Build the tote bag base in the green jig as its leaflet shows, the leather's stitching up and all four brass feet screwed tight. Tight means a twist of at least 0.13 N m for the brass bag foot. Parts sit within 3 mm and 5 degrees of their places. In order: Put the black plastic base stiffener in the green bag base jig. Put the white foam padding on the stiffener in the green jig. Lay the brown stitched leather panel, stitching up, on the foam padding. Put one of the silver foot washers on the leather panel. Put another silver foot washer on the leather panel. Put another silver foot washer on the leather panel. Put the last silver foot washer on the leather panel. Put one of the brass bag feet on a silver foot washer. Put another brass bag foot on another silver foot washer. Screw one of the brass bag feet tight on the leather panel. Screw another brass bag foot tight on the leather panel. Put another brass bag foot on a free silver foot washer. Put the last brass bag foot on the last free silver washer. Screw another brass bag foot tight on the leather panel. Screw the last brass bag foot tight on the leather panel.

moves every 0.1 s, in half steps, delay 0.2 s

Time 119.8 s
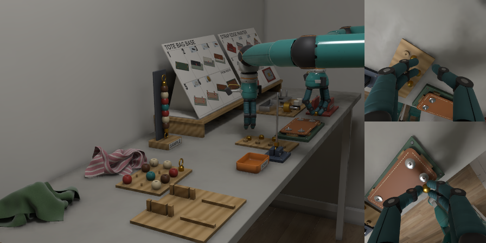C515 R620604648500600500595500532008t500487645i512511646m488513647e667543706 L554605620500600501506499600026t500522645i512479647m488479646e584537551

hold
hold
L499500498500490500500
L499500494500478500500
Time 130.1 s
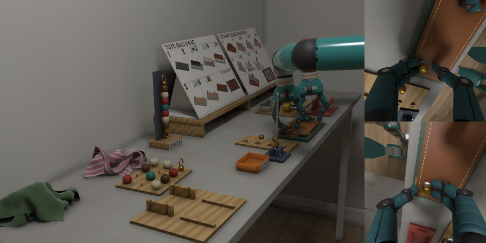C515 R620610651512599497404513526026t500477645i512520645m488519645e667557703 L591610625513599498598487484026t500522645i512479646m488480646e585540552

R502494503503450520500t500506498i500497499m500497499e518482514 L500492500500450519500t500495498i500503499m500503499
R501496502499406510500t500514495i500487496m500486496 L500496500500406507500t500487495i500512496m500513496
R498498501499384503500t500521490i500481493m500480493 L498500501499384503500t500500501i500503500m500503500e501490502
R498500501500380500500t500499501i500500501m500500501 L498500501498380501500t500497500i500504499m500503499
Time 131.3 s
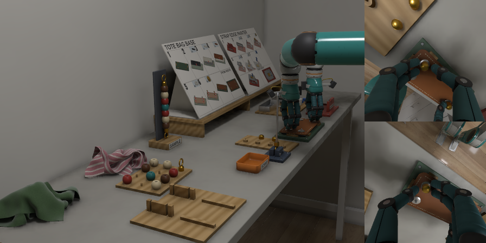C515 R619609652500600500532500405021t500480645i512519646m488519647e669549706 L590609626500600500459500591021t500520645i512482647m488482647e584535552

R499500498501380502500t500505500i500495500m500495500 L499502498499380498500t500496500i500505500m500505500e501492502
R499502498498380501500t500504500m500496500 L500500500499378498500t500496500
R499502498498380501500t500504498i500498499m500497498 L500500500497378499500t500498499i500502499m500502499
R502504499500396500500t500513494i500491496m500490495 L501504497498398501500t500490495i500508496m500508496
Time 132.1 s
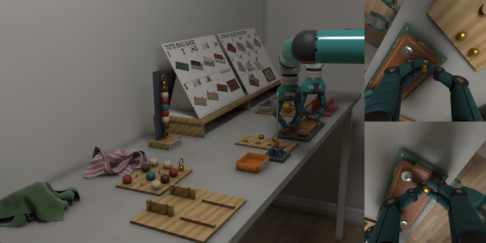C515 R618610651500600500599500483005t500488644i512511645m488511645e668547706 L590610626501600500400501506006t500513644i512490645m488489646e584534552

R501500502502620499500t500516492i500489495m500488495 L501500502500622500500t500485492i500511495m500513494
R501500502500620500500t500517491i500487494m500486494e503506501 L500500500502620499500t500483491i500512494m500514493
R501500502500622500500t500518491 L503500501502620499500t500482491i500513494m500515493
R500500500499620498500 L503500501503620501500t500481490i500515494m500516493
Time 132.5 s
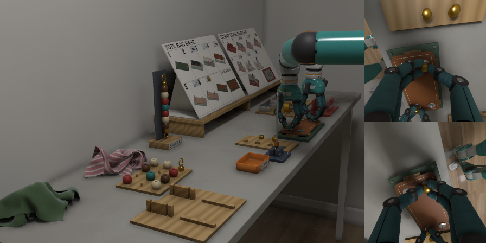C515 R619610652500600500548500412005t500488644i512511645m488511645e669549706 L590610626501600500443501582006t500512644i512490645m488489645e584535552

R500500500499620498500 L503500501501620502500t500479490m500517493
R502500499502620499500 L502500499500622500500i500515493
R501500497502620499500 L502500499500620500500t500480490
R499500498500620500500 L502502499502620499500t500481491i500514494m500516493
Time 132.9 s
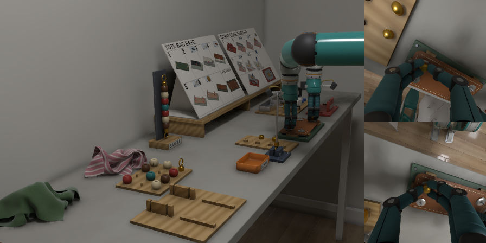C515 R619610652500600500461500408005t500488644i512511645m488510645e670552706 L590609626500600500529500596005t500512644i512490645m488490646e584536552

R499500498500622500500e503508498 L500502500502620499500t500483491i500513494m500515493e500496500
R499500498500620500500 L500502500502620499500t500484492i500512495m500514494
R499500498500620500500 L500500500503620501500m500513494
R497502499499614498500t500514494i500490496m500490496 L501502497500614500500t500488495i500509497m500510496
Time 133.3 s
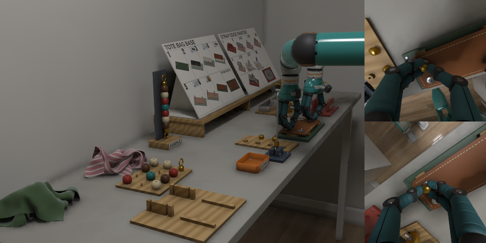C515 R619609651500600500404500472005t500488644i512511645m488510645e670554705 L591610626500600500593500538005t500512644i512490645m488489646e585535552

R497498499499570498500t500505498i500497499m500497499 L500500500500570500500t500496499i500503499m500504499
R498498501500524500500t500499500i500501500m500501500 L500498500500524500500t500501500i500499500m500499500
R498498501t500498500i500502500m500502500 Lt500502500i500498500m500498500
Rt500498500i500503500m500503500 Lt500503499i500497499m500497499
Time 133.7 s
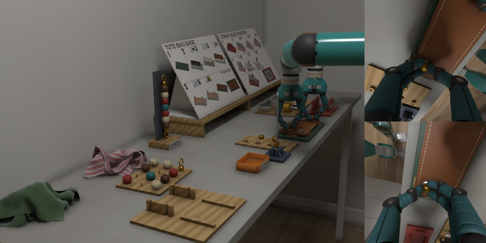C515 R619609651500600500403500526008t500486645i512512645m488511646e670556705 L591609626500600500599500484008t500514645i512489646m488488646e584536552

Rt500498499i500503500m500504500 L500500500500500500500t500503499i500497499m500497499
Ri500503500 Li500497500
R500500500500496500500t500499499i500501500 L500500500500496500500t500501500m500498500
R500500500500456500500t500499500i500501500m500502500 L500500500500460500500i500497501m500497501
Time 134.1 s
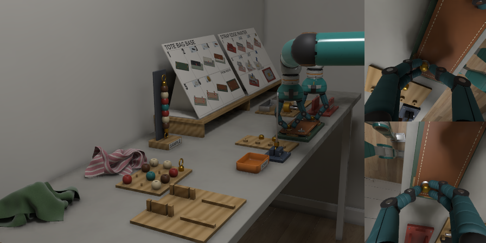C515 R619609651500600500403500526014t500483644i512515645m488515646e670556705 L591609626500600500599500484015t500517644i512485645m488485646e584536552

R501500502500408500500t500498501i500502501m500503501 L500498500500418500500t500502501
R501500502500386500500t500498501 L498498501500398500500i500497501
R500500500500380500500t500498501i500502501 L498500501500394500500t500502501
R498500501498380501500m500501500 L500500500500392500500m500499500
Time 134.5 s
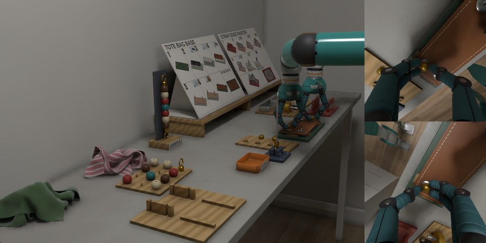C515 R619609651500600500404500471018t500482645i512517646m488517646e670554705 L591609626500600500594500533019t500518645i512483646m488482646e584536552

R499500503498380501500i500501500m500501500 L500500500499392498500t500501501
R499500503501380502500t500499500i500501500e498480504 L498500501497394499500
R497500499499380503500 L498502501498394501500
R499500498498380501500 L498500501500394500500e501492502
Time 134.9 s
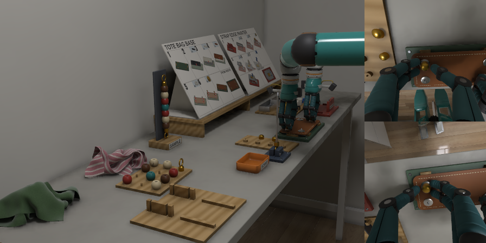C515 R619609652500600500464500407021t500481645i512518647m488518646e670551706 L591609626501600500541500591021t500520646i512481647m488482646e584536552

R500500500500380500500t500503500i500497500m500497500 L498500501500394500500
R498500501501380502500t500505500i500495500m500495500 L497498499498394501500
R497500499500382500500i500495500 L499502498497394499500t500496500i500504500m500503500
R499498498500380500500t500505500i500495500m500495500 L499500498500392500500t500494500i500505500m500505500
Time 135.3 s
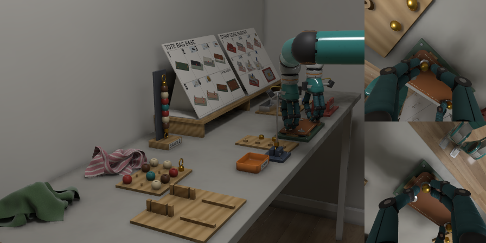C515 R619609652500600500550500414017t500483645i512516647m488516647e669548706 L590609626500600500464500593021t500520646i512481647m488481646e585535552

R499500498498380501500t500503499i500498499m500498499 L499500498500394500500i500506500
R499502498498380501500t500512495i500491496m500491496 L499500498500394500500t500495500i500505500m500505500
R500504500500390500500t500520490i500484493m500484493 L500500500500392500500t500497499i500502499m500501500
R502502499500470500500t500521489i500483493m500484493 L502502499499394498500t500491496i500506497m500506498
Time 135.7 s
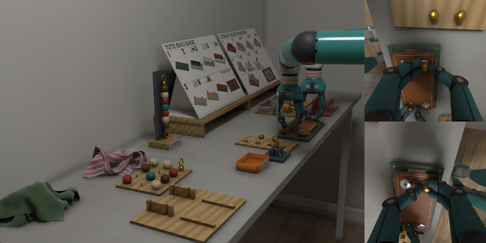C515 R618609651500600500599500485008t500487645i512512646m488512646e668547706 L590609626500600500408500539011t500515646i512487647m488486647e584534552

R500500500500562500500 L502502499499404498500t500485492i500510495m500511495
R501500502500610500500t500516493i500488496m500489496e503504501 L500502500500478500500t500486493
R501500502500620500500t500514494i500489496m500490496 L500500500500566500500t500486493m500511495
R500500500502620499500t500515493i500488495m500488495 L501500502500610500500t500484493i500511496m500512495
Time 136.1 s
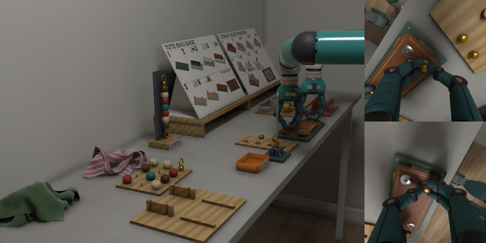C515 R618610652500600500593500464005t500488644i512511646m488511645e668547706 L590610625500600500401500486007t500512644i512489645m488487646e584535552

R500502500502622499500t500517492i500486494m500487495 L501500502500620500500t500483492m500513495
R500502500500620500500 L503500501500620500500i500511495e501496502
R500500500500620500500t500516492i500487494 L503500501502620499500t500484492
R500500500500622500500m500488495 L503500501502622499500m500512495
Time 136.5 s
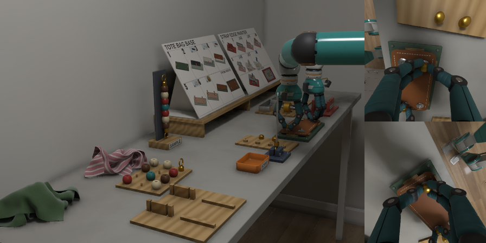C515 R619610652500600500530500405005t500488644i512511646m488511646e669550706 L590610626500600500424500565006t500512645i512490645m488488646e585535552

R500502500500622500500 L502500499501622502500
R500500500502620499500t500515493i500488495m500489495 L502500499501620502500i500509496m500511495
R499500498501620497500e499508498 L502500499500620500500
R499500498500620500500 L502500499500620500500
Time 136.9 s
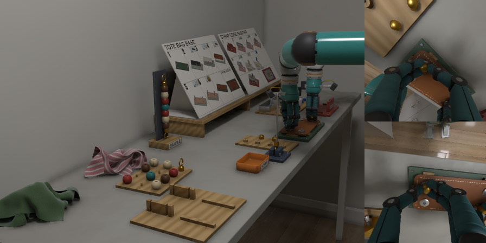C515 R619610652500600500443500418005t500488644i512511646m488511646e670553705 L590610626500600500505500600006t500512645i512490645m488488646e585535552

R500500500500620500500i500489495m500490496 L501500497500620500500
R499502498500620500500 L501500497502618499500
R497500499502614499500t500512495i500491497m500492497 L499500498502618499500
R498500501502576499500t500505498i500497499m500497499 L499500498501622502500
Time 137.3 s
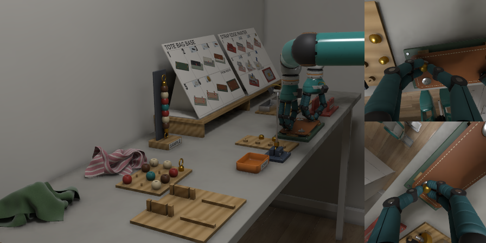C515 R620610651500600500400500493006t500488645i512511645m488510645e670555705 L591610626500600500580500559006t500512645i512490645m488488645e585536552

R498498501500528500500t500499500i500501500m500501500 L499500498501616502500t500487494i500508497m500510496
R498498501500506500500t500498500i500502500m500502500 L499498498500576500500t500495498i500503499m500504499
Rt500498500i500503500m500503500 Lt500501500i500499500m500499500
Rt500497500i500504500m500504500 L499498498t500502500i500498500m500498500
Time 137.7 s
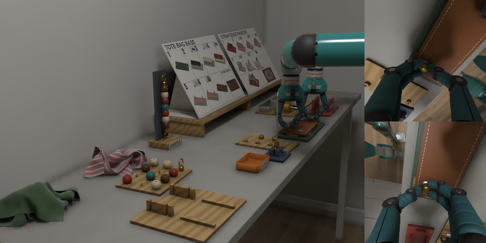C515 R619609651500600500404500527010t500485645i512513646m488512646e670557705 L591610626500600500599500486007t500512645i512489646m488488646e584536552

Rt500498499 L499498498500500500500t500503500i500497500m500497500
Lt500503500i500496500m500497500
Rt500499500i500502500m500502500 Lm500497500
Rt500498500i500502500m500503500 Lm500499500
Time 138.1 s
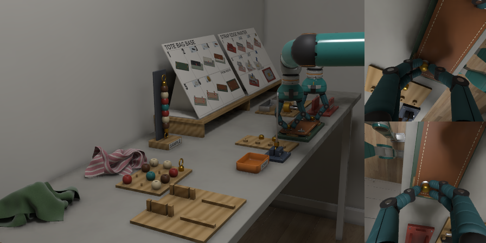C515 R619609651500600500404500527016t500482645i512516646m488516646e670557705 L591609625500600500599500484014t500516645i512486646m488484646e584536552

R500500500500472500500t500498501m500503501 L501500502500472500500t500502500i500498500m500499500
R501500502500428500500i500502501 L501500502500430500500t500502500i500498500m500499500e501494502
R501500502498402501500 L498500501500402500500t500502500m500498500
R500498500498396501500 L498500501500394500500i500498501
